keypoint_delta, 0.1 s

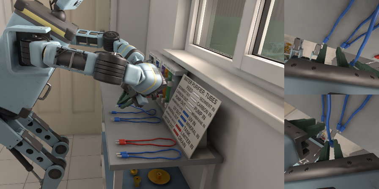R -59 433 1011, -72 67 19, 41 63 -66, 13. L -72 462 1084, -45 87 -22, 39 -3 -92, 28. Base. Camera 524, 3 35 94, 100 -8 0

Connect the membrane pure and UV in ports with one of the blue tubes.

R497499509505510487495493504 L500501496498500503499498503 B501495500
